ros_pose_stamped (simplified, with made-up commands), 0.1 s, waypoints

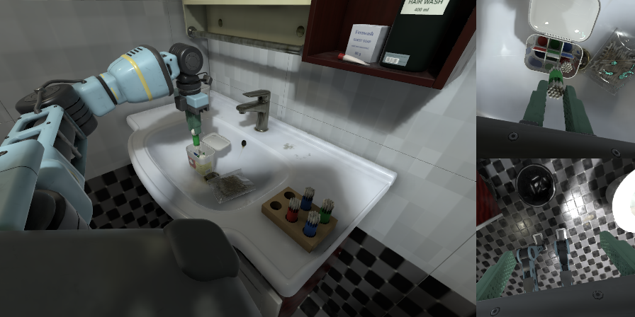R 408 -142 958, 0 0 -100, 0 -100 0, 110. L 383 671 886, 0 3 -100, 25 -97 -3, 22. Base. Head 59 36. Camera 193 75 1211, 41 69 -59, 86 -51 0
right_pose: {position: {x: 0.4082, y: -0.1422, z: 0.9582}, orientation: {x: -1.000, y: 0.001, z: 0.000, w: 0.000}}
right_gripper: {position: 0.1100}
left_pose: {position: {x: 0.3831, y: 0.6706, z: 0.8856}, orientation: {x: -0.992, y: -0.128, z: -0.002, w: 0.014}}
left_gripper: {position: 0.0217}
base: {forward: 0.0000, left: 0.0000, turn_left: 0.000}
head: {pan: 1.035, tilt: 0.631}

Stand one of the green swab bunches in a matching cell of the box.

right_pose: {position: {x: 0.4081, y: -0.1424, z: 0.9582}, orientation: {x: -1.000, y: 0.001, z: 0.000, w: 0.000}}
left_pose: {position: {x: 0.3823, y: 0.6803, z: 0.8828}, orientation: {x: -0.992, y: -0.128, z: -0.004, w: 0.016}}
left_gripper: {position: 0.0197}
base: {forward: 0.0002, left: -0.0005, turn_left: 0.000}
head: {pan: 1.032, tilt: 0.632}
